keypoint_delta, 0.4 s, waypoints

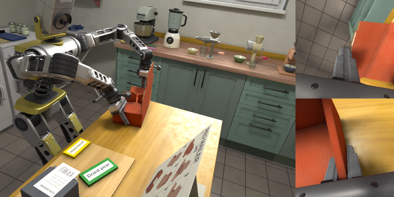R -40 625 924, 51 85 -10, -20 1 -98, 10. L 31 598 1288, 0 100 1, -17 1 -99, 0. Base. Camera 648, 5 47 88, 99 -10 0

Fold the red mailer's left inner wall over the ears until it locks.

R497516500506496491508496500 L499488489491493452496503481 B500500500
